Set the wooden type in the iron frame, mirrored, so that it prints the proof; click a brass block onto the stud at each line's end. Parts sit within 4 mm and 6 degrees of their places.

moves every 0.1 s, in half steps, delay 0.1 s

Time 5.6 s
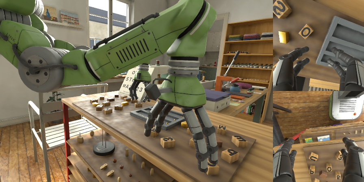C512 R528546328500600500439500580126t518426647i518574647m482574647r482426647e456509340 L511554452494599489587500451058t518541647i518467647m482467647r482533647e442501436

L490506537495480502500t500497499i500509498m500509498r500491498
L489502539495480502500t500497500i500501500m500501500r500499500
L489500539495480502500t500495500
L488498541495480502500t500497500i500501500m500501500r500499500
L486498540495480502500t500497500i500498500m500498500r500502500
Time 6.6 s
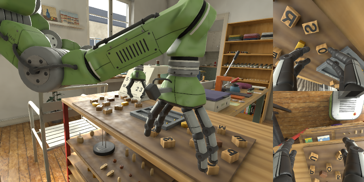C512 R528546328500600500439500580126t518426647i518574647m482574647r482426647e456509340 L506555473497597475599500487046t518531647i518469647m482469647r482531647e441499449

L489502539494480499500
L490504537494482499500
L489504533496484500500
L491506524497486501500
L493506515498492499500
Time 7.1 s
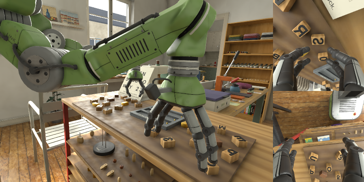C512 R528546328500600500439500580126t518426647i518574647m482574647r482426647e456509340 L504556483501595470600500505046t518531647i518469647m482469647r482531647e440498456

L497502507498496499500
hold
hold
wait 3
L496498498
hold
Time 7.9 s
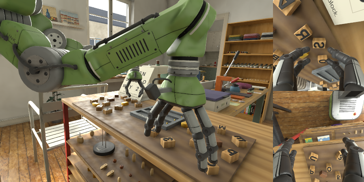C512 R528546328500600500439500580126t518426647i518574647m482574647r482426647e456509340 L503557485502595469600500509046t518531647i518469647m482469647r482531647e440498458

L496498498
hold
hold
L499510497
L502522496
L501522498
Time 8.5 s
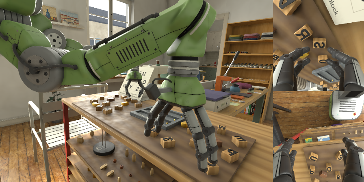C512 R528546328500600500439500580126t518426647i518574647m482574647r482426647e456509340 L503558485502595469600500509046t518531647i518469647m482469647r482531647e440499457

L498516499
L496510498
L496508498
L498506499
L498506499
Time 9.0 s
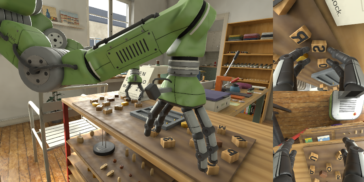C512 R528546328500600500439500580126t518426647i518574647m482574647r482426647e456509340 L503563485502595469600500509046t518531647i518469647m482469647r482531647e440500457

hold
hold
hold
R505500504500504500500t500505500i500495500m500495500r500505500 L497500501t500494500i500505500m500505500r500495500
R514504513501508498500t500511500i500489500m500489500r500511500 Lt500489500i500511500m500511500r500489500
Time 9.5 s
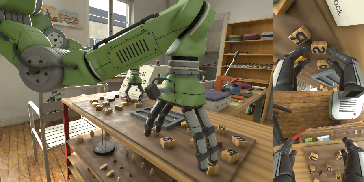C512 R528546328500600500439500580126t518426647i518574647m482574647r482426647e456509340 L503564485502595469600500509046t518531647i518469647m482469647r482531647e440500457

R524506524501514498500t500511500i500489500m500489500r500511500e520504500 L498500499t500488500i500512500m500512500r500488500e502500501
R533510533501518498500t500509499i500489499m500489499r500511499e524500500 Lt500499500i500502500m500502500r500498500e500506500
R541510536502522496500t500506500i500489500m500489500r500511500e530500503 Lt500495498i500510497m500504498r500496498
R543510540503524495500t500505500i500489500m500489500r500511500e530502503 Lt500489495i500518493m500510495r500490495
R543510542503524495500t500506500i500488500m500488500r500512500 Lt500485495i500521493m500515494r500485494
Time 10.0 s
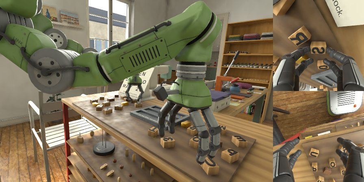C512 R536548335501600501451500587100t518441647i518557647m482557647r482443647e462510340 L503564485502595469600500509036t518525647i518473647m482479646r482521646e440501457

R543512542502522496500t500507500i500489500m500489500r500511500 L498496499i500520493
R543512542502522496500t500508500i500489500m500489500r500511500 L498488499t500483495i500522493m500508498r500492498
R543512542503524495500t500508500i500488500m500488500r500512500 L498478499
R543510540503524495500t500509500i500488500m500488500r500512500 L501466494500496500500m500502500r500498500
R543510540500522496500t500509500i500495500m500495500r500505500 L503458484500492500500
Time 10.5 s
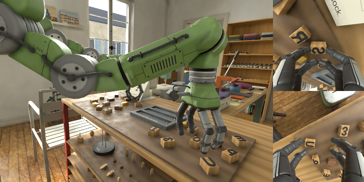C512 R548552347504600501472500596071t518452647i518539647m482539647r482461647e472513342 L503562485503595469600500509034t518524647i518474647m482493641r482507641e440501457

R541510541500522496500t500509500i500495500m500495500r500505500 L510462469500488500500
R541510541503524495500t500511500 L517472457500482500500
R543508540503524495500t500503500i500492499m500492499r500508499 L521484450500478500500
R543506542500524496500t500501500i500499500m500499500r500501500 L522494446500476500500
R543502542500524496500t500502500i500499500m500499500r500501500 L523498445500476500500
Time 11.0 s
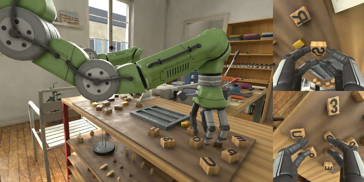C512 R561555358508600500494500600048t518466647i518530647m482530647r482470647e482514346 L508553476507595470597500523034t518524647i518474647m482493641r482507641e439503452

R544498542501524494500t500504500i500502500m500502500r500498500 L524498447498478499500
R544496542501524494500i500502500m500502500r500498500 L522500448498478499500
R543498542500524496500 L522498446500476500500
R542496543500522496500 L522498446500476500500
R544496542500522496500 L522498446498476499500
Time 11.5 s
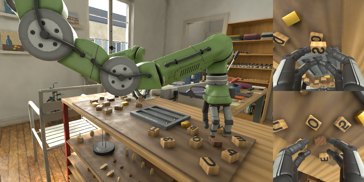C512 R573556370511599498517501599046t518469647i518531647m482531647r482469647e494512352 L515554461513595473590500544034t518524647i518474647m482493641r482507641e439508444

R544496542501524494500 L522500446498476499500
R544496542501524494500 L522502448500478500500
R542498543500524496500 L521504450500478500500
R543500542498524495500 L519506454498480499500
R541502541498522495500 L513506466498484499500
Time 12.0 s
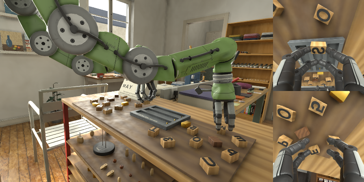C512 R586556382513599494539500592046t518469647i518531647m482531647r482469647e505505360 L522554447519595476578500562034t518524647i518474647m482493641r482507641e439511437

R536504536500520496500 L507504479500490500500
R527506528499514497500 L502502490
R517506516499510497500 L499500497
R505502509 L496498498499500497500
hold
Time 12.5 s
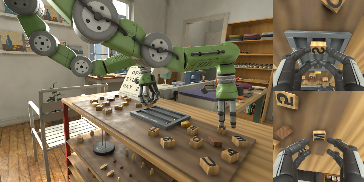C512 R595558391514599490553501585046t518469647i518531647m482531647r482469647e514495367 L525556442521595478573500569034t518524647i518474647m482493641r482507641e439512434

hold
hold
hold
hold
R496496500 L498500504
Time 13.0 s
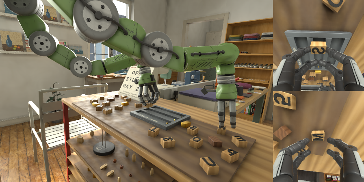C512 R596558391514598490553500585046t518469647i518531647m482531647r482469647e514495367 L525555442522595477573500569034t518524647i518474647m482493641r482507641e439513434

R494494499
hold
hold
hold
R499508497500502500500 L497502501
R499520497 L499506502500502500500
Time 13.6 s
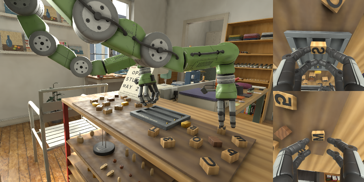C512 R595558391514598491553500585046t518469647i518531647m482531647r482469647e514495367 L525556442522595477573500569034t518524647i518474647m482493641r482507641e439512434

R499520497 L500510500
R496516498 L498514499
R496510500 L496516500
R496506500 L496514500
R496504500 L496510500
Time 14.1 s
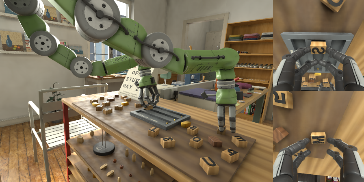C512 R596563390514599490554500584046t518469647i518531647m482531647r482469647e515495367 L525559442521595477573500568034t518524647i518474647m482493641r482507641e439513434

R496504500 L495508502
L494504504
L494500504
hold
hold
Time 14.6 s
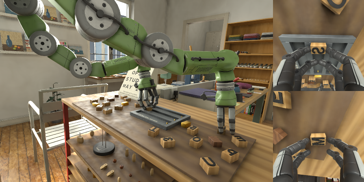C512 R596564390514599490554500584046t518469647i518531647m482531647r482469647e515495367 L525561443521595477573500568034t518524647i518474647m482493641r482507641e438514434

R496498498t500503500i500497500m500497500r500503500 L496500500t500488496i500517495
R496500498t500509500i500492500m500492500r500508500 Lt500496499i500506499m500501500r500499500
Rt500512500i500488500m500488500r500512500 L497500501t500501500i500499500m500499500r500501500
Rt500511500i500488500m500488500r500512500 Lt500501500i500499500
Rt500505498i500493498m500496498r500504498 L497498501t500501500i500498500m500498500r500502500
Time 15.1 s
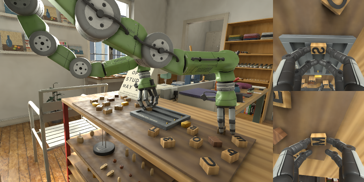C512 R596564390514599490554500584036t518475647i518527647m482524647r482476647e515495367 L525561443521595477573500568037t518526647i518473647m482493642r482507642e438514434

Rt500509495i500485494m500492496r500508496 L497494501t500502500i500498500m500497500r500503500
Rt500514494i500478491m500488494r500512494 L497476501t500505500i500495500m500491502r500509502
R497494501i500479493 L495462502m500484504r500516504
R496478500t500517495i500478493m500492497r500508497 L487468509502500501500t500501500i500498500m500484504r500516504
R491460505501502498500m500496499r500504499 L476482518503500503500i500501500m500488503r500512503
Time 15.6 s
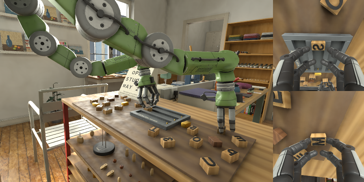C512 R596564390514599490554500584035t518475647i518525646m482509641r482491641e515495367 L524557443521595477573500568047t518531647i518468647m482484644r482516644e438513435

R473450525500504500500 L456492533505500504500i500503499
R451452548500506500500 L442496546506502505500i500502500m500497501r500503501
R432468566500506500500 L432498557507502508500m500498500r500502500
R420486578500508500500 L429500560507500508500
R419496581499510502500 L429502560509500509500
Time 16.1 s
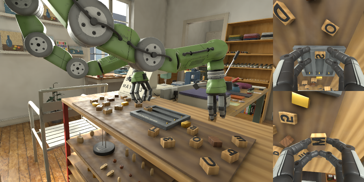C512 R587554399515598491557499582034t518476647i518526647m482507641r482493641e508499371 L512555453517597482574500567044t518530647i518470647m482472647r482528647e432514436

R420498582499510502500 L429502560509502509500
R420500582500508500500 L429500560509502509500
R419500581500508500500 L428500561509502509500
R419498580500510500500 L429500560509502509500
R419498580500510500500 L429502560509502509500
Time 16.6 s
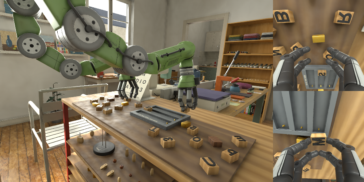C512 R565554422514598489564500577034t518476647i518526647m482507641r482493641e497503380 L493555469510599489574499567044t518530647i518470647m482471646r482529646e423516439

R419500580501508503500 L429502560509500509500
R422500579501508503500 L429502558508500510500
R426500576500508500500 L433506555509502509500
R431502569500508500500 L440512549507502508500
R448506551502506501500 L455516536506500505500
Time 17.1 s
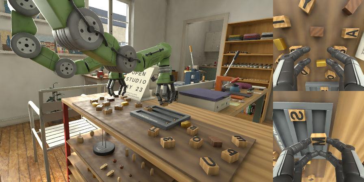C512 R544554444513598487570500571034t518476647i518526647m482507641r482493641e488502391 L474556486503600497575500566044t518530647i518470647m482471646r482529646e415515440

R466510531502504501500 L472516522505500504500
R483506514 L488508508
hold
L499498497
hold
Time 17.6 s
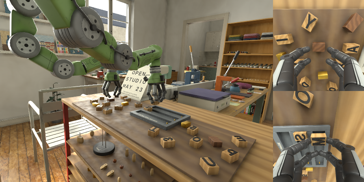C512 R535556452512598487573500568034t518476647i518526647m482507641r482493641e485500396 L467559492500600500575500566044t518530647i518470647m482471646r482529646e412516440

hold
hold
R502498496 L502498496
L503498495
R500500496
hold
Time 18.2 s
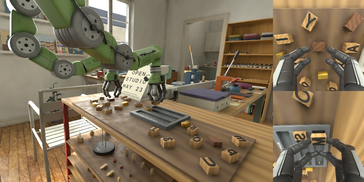C512 R536556452512598487573500569034t518476647i518526647m482507641r482493641e486500396 L467560491500600500575500566044t518530647i518470647m482471646r482529646e412516440

hold
hold
R499500497 L499504497t500501499i500499499m500498500r500502500
R499504497 L499512497
R499510497 L499514497t500501500i500499500
R499514497 L499514497
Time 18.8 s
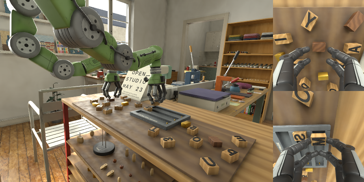C512 R536557452512598487573500569034t518476647i518526647m482507641r482493641e485501395 L467561491500600500575500566045t518531646i518469646m482469646r482531646e412517440

R499514497 L501512498
R499512497 L499512497
R499512497 L499510497
R498512499 L499508497
R497506501
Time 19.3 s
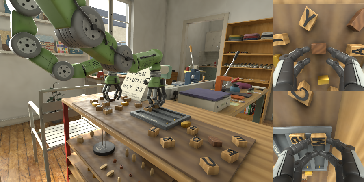C512 R536561452512598487573500569034t518476647i518526647m482507641r482493641e485502395 L467565491500600500575500566046t518531647i518469647m482469646r482531646e412519440

R495500502
hold
hold
Rt500512497i500482495m500499500r500501500 Lt500497500i500503500m500502500r500498500
R496500498t500504499i500494499 L499500497t500491500i500508500m500508500r500492500
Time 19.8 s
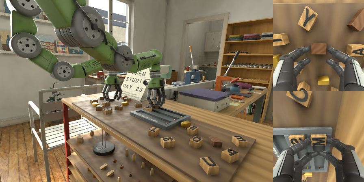C512 R536562452512598487573500569034t518476647i518526647m482507641r482493641e485502396 L467565491500600500575500566046t518531647i518469647m482469646r482531646e412519440

Rt500499500i500501500m500501500r500499500 Lt500487500i500512500m500512500r500488500
Ri500501500 Lt500489500i500512500m500512500r500488500
R499498497t500499500i500502500m500502500r500498500 L498500499t500496498i500505498m500502499r500498499
R499494497t500498500i500502500m500503500r500497500 Lt500492496i500513495m500506497r500494497
R499476497t500494500i500505500m500509502r500491502 Lt500486494i500521492m500512494r500488494
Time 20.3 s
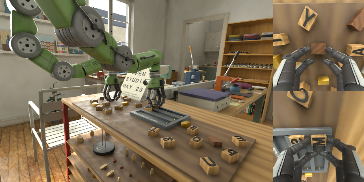C512 R535562452512598487573500569039t518473647i518529647m482509641r482491641e485502396 L467565491500600500575500566036t518525648i518473647m482480646r482520646e412519440

R500462496t500495500m500515504r500485504 L499496497t500485495i500521493m500513495r500487495
R497466483t500499500i500502500m500515504r500485504 L499480497t500483495i500523493m500510497r500490497
R494482464500498500500i500498500m500512503r500488503 L503460493
R491490439500496500500 L520448472m500502500r500498500
R489494418500494500500m500504501r500496501 L540448446502498501500
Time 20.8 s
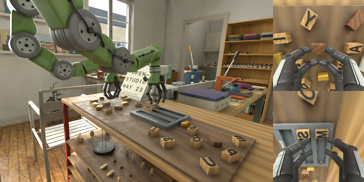C512 R535555448512599488572500570046t518470647i518531647m482526646r482474646e484503393 L468560490500600500575500566034t518524647i518474647m482493641r482507641e412517440

R487498404500492500500 L557466423
R486500397497492501500 L569486408
R487500395497492501500m500501500r500499500 L572496405498498499500
R486500397497492501500 L572500405
R486500397497492501500 L572500405
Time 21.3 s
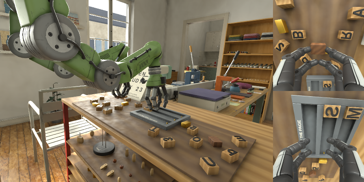C512 R531555422513599489566499575044t518470647i518530647m482529647r482471647e476515374 L485554468499600501574500567034t518524647i518473647m482493641r482507641e419515435

R486500397497492501500 L571498407
R486500397497492501500 L571498407501498498500
R486502397497494501500e459506437 L571498407
R486506401498494499500e454502442 L568502410498498499500
R487510413498494499500e458508452 L562506418e530492487
